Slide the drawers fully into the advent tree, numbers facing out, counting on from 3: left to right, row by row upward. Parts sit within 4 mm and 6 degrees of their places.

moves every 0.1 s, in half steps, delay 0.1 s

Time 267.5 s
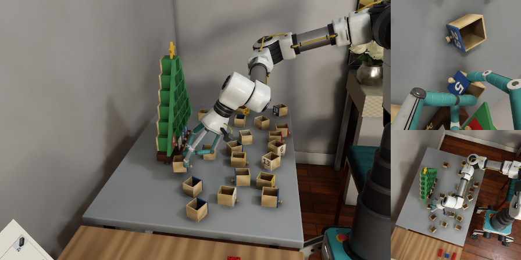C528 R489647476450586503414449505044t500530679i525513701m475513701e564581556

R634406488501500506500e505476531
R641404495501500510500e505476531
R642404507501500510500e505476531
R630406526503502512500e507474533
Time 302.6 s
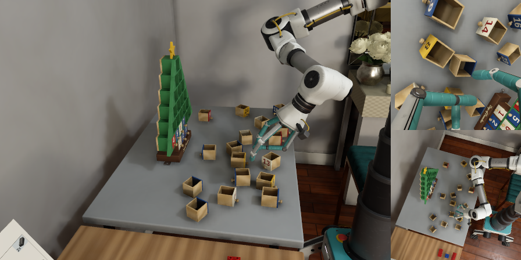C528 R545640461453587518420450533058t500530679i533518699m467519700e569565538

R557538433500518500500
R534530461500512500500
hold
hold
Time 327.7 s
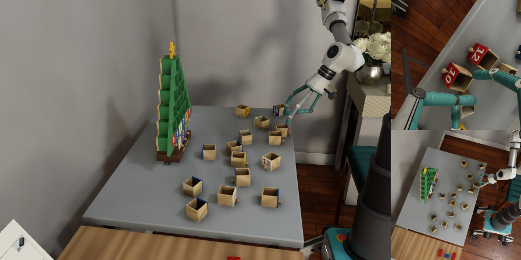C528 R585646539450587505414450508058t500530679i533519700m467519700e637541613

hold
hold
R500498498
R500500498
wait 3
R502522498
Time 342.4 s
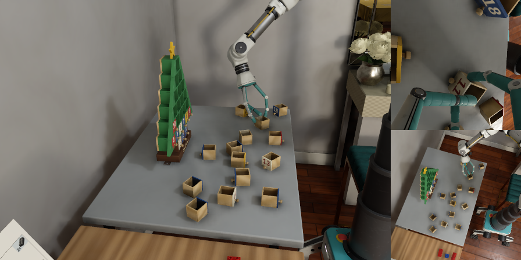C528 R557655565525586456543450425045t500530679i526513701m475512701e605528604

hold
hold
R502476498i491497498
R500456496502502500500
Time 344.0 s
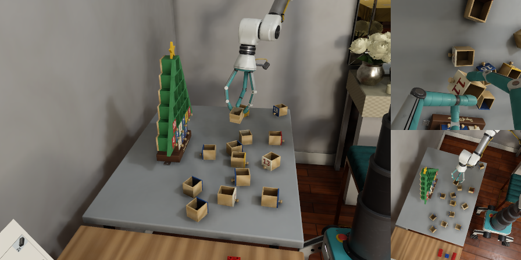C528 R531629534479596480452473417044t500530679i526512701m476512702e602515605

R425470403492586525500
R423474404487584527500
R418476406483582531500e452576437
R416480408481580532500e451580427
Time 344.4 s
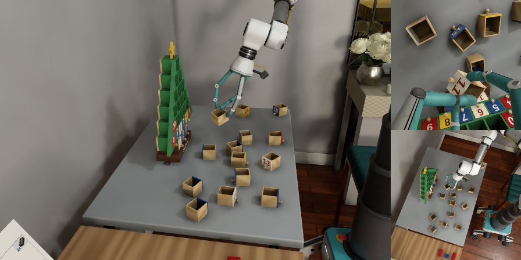C528 R518625521462592490426463444044t500530679i526512701m476512702e596523599

R410486413477578534500e453584419
R409492423475576536500e462590414
R419500446475564534500e477580427
R435504470479550528500e489564445
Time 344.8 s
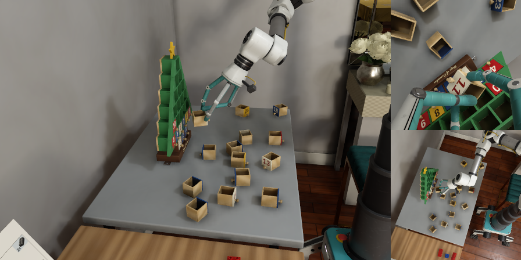C528 R500623507442581501419442489044t500530679i526512701m476512702e586540582

R459504488486532519500e499540470
hold
hold
hold
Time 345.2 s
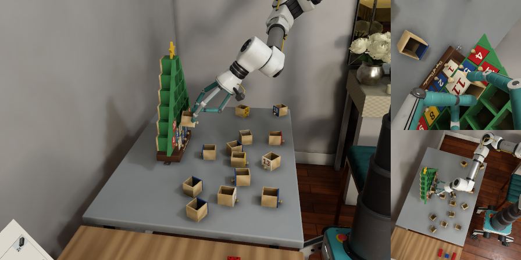C528 R494623506436577505423436504044t500530679i526512701m476512702e585545578

R502498498500500502500
hold
hold
hold
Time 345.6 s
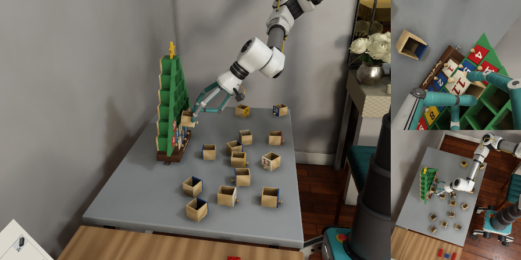C528 R494623506435576505424435504044t500530679i526512701m476512702e586545578

R493506505500498502500
R487514513498496502500
R486518517498496502500
R491514513
R495510508
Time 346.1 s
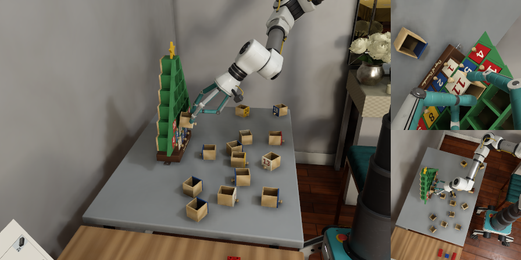C528 R492625508435576504424435504044t500530679i526512701m476512702e587546579

R498504504
R492498501498504496500
R486492497499508492500
R477486492498516484500
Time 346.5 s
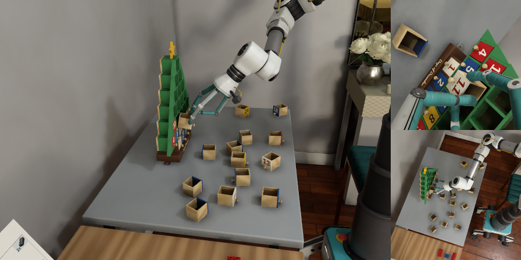C528 R491627509435576503424435504044t500530679i526512701m476512702e587546579

R469482489496520478500
R463482490496520480500e458472460
R465484493498516484500
R474488496499510490500
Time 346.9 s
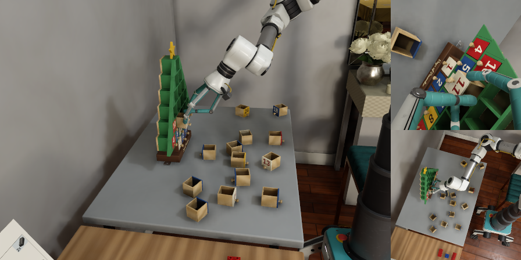C528 R486625509444583508418444514044t500530679i526511701m476512701e580542572

hold
hold
hold
hold
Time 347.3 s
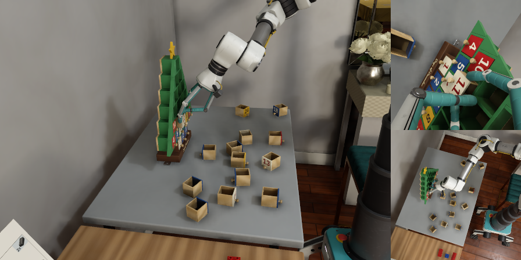C528 R484624508448585509417447517044t500530679i526512701m476512702e578541570

R502498498i508505500m492505500
hold
Ri509505500m491505500
Ri505503499m495503499
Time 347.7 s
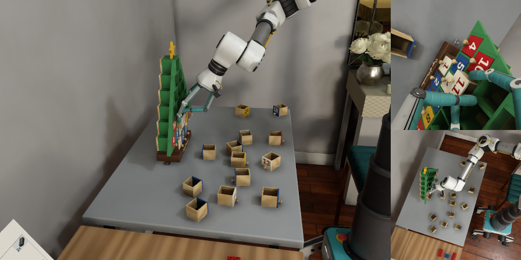C528 R484624509448585509417447517053t500530679i531515701m470516702e578541570

Ri500502499m498502499
Ri498501499m501501499
hold
Rm501500499
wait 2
R527500494502492502500
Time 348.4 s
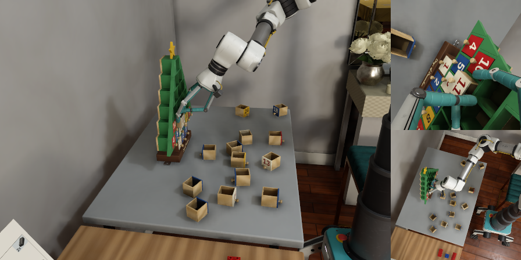C528 R484624509448585509417447517058t500530679i534519700m468519700e578541570

R551504489504482504500
R556506477503470508500
R543502466503464510500
R518502461501466508500
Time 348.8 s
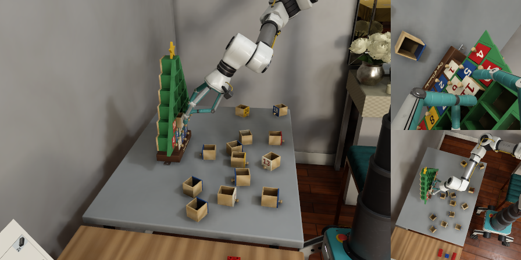C528 R491625506444582503418443504058t500530679i534519700m468519700e582543576

R499504464499472506500e500496504
R484502476
R473500487500492502500
R470498497
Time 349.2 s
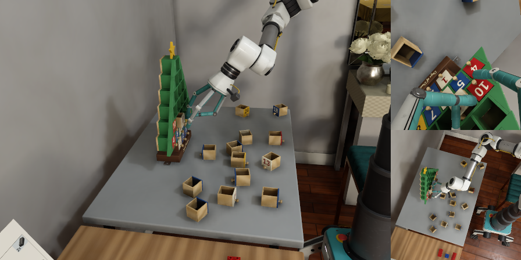C528 R490625501442581496419441495058t500530679i534519700m468519700e582542576

R468498503
R474496504
R482496502
hold
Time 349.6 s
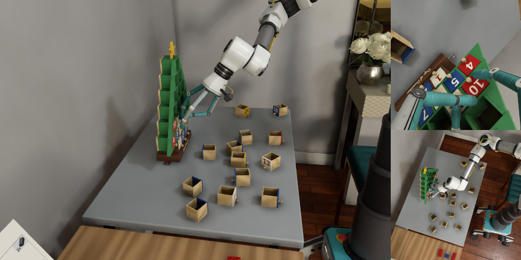C528 R485626501442581496419441494058t500530679i534519700m468519700e581542574

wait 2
Rm499501500
Rm498502500
R500498498
Rm497503501
Rm496504501
R500498500
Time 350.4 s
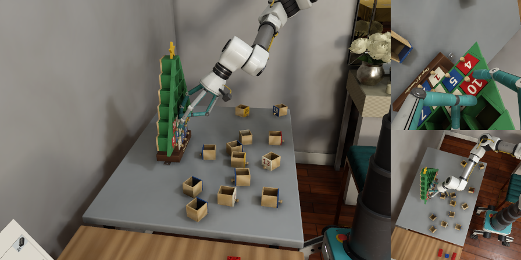C528 R484625501441581496419441494058t500530679i534519700m467518699e580542573

Rm496505501
hold
Rm496506501
R504498500
R526496500500502500500m496506501
R556496501500504498500e518500526
R600500505500506496500m498502500e534504543
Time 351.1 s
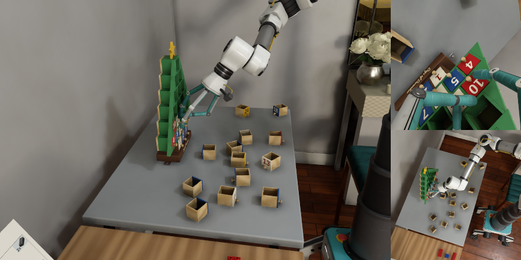C528 R486625502441581496419441495061t500530679i534519700m465523700e581542574

R635504515500508496500m502496499e549510557
R658512525501510494500m503495499e564518566
R666516532499510494500e572522567
R664518533499510494500e574522563
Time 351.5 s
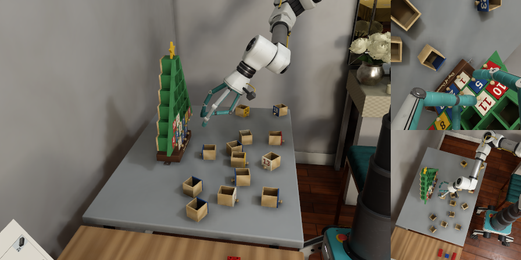C528 R507627505443582499418443499059t500530679i534519700m466520700e588544582

R663520535501512494500m501499500e577522559
R663524537501512494500e579522554
R661526539501512494500e583522552
R661532541501512494500e586520548
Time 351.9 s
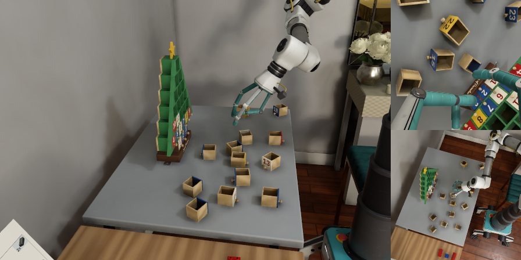C528 R534631512446584502416446504058t500530679i534519700m467519700e600548592

R659534541500512496500e588520546
R657542541500512496500e591520541
R649548540500510496500e587516536
R621554534500510496500
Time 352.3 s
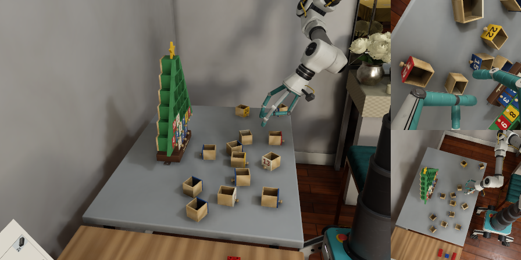C528 R561637519448585505415448510058t500530679i534519700m467519700e614552599

R588552522500508496500
R551538513
hold
hold
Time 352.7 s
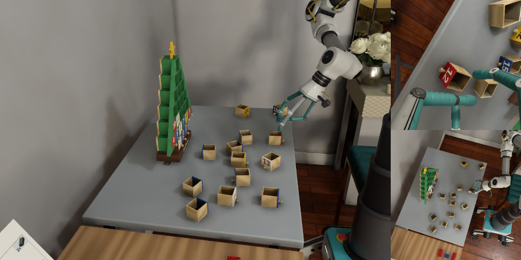C528 R575645524450586508415450513058t500530679i534519700m467519700e624555602

hold
hold
R500524498
R500548498502498500500
R502558498
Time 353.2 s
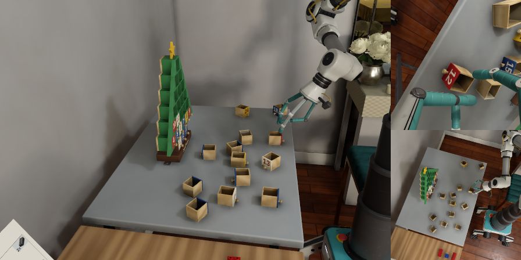C528 R575648524450587508414450513058t500530679i534519700m467519700e625555602

R502548498e499510492
R502530498
hold
hold
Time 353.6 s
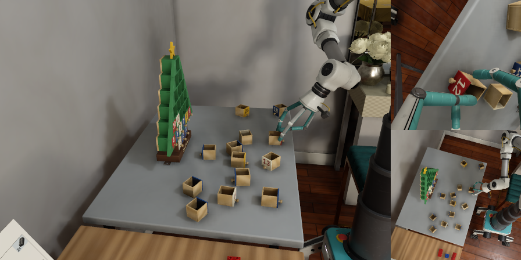C528 R575655524450586508414450512058t500530679i534519700m467519700e624558599

hold
hold
Ri493497501m507496501
hold
Ri492496500m507496500
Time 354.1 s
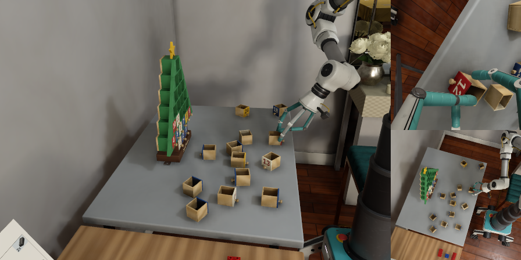C528 R575656524450586508414450512052t500530679i530517700m471517700e624558599

Ri492495500m508496500
Ri492495500m508496500
Ri491496499m508496499
Rm510496498
hold
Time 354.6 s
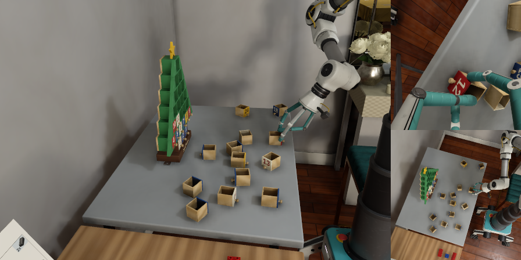C528 R575656524450586508414450512045t500530679i525513701m475513701e624558599

hold
R502478498
R500456498m509498499
R490436495500500502500
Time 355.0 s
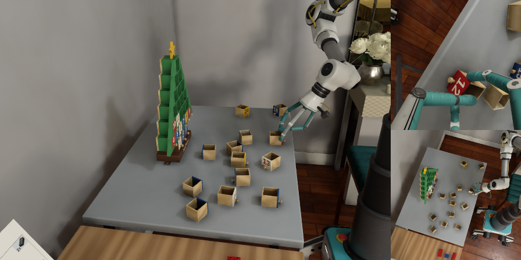C528 R575654524450587508414450512044t500530679i526512701m475512701e624558599

R476428494
R445422489501498506500e475470510
R413418486501496508500e456466502
R387422481501496508500e442466495
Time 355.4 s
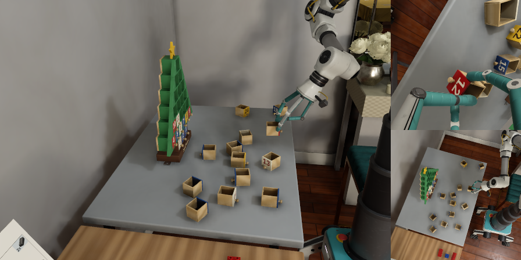C528 R568641522448585507416448511044t500530679i526512701m475512702e621553601

R373430480501496508500e439468488
R367438479503496508500e437472482
R363446479503496510500e436472478
R359452481503496510500
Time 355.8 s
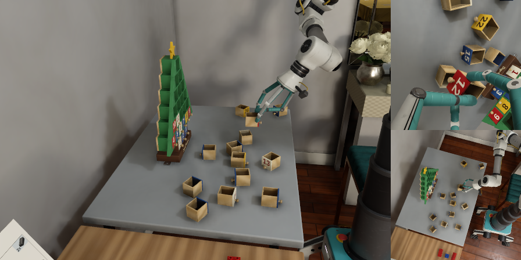C528 R546630519444583507418444509044t500530679i526512701m475512702e610549598

R357458481501496510500
R357462484501496508500e442474472
R356468488501496508500e445474471
R354474492501496510500e447476469
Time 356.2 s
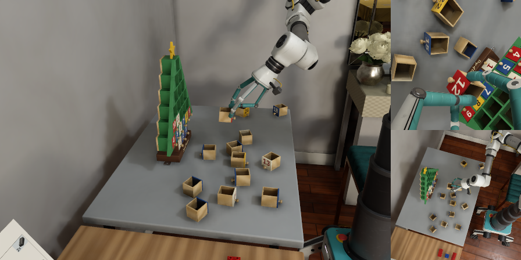C528 R524625517441580507420440507044t500530679i526512701m475512702e602546594

R358482497501496510500e451482467
R379492505501496508500
R407500509501498506500
R445502507
